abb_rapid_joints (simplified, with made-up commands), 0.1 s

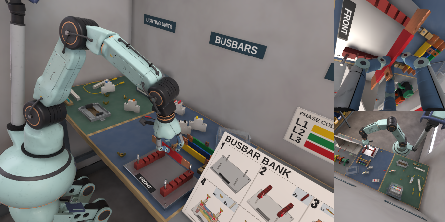R joints 68 17 94 25 62 -79, 247 -443 122, 22 0 -98, 98 2 22, 12, tips 0 -5 144, 15 12 147, -15 12 147. Torso joints 152. Base. Camera -229 -891 654, 61 62 -50, 74 -66 9
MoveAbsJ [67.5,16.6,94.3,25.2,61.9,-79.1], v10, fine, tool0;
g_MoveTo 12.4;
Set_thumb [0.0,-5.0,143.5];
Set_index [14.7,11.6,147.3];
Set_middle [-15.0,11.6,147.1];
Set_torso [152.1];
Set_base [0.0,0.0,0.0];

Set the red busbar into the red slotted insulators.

MoveAbsJ [68.5,17.6,99.0,28.0,56.8,-83.6], v300, fine, tool0;
g_MoveTo 0.0;
Set_thumb [0.0,11.1,132.9];
Set_index [10.0,-2.8,141.9];
Set_middle [-10.4,-2.7,142.1];
Set_base [0.1,0.0,0.0];
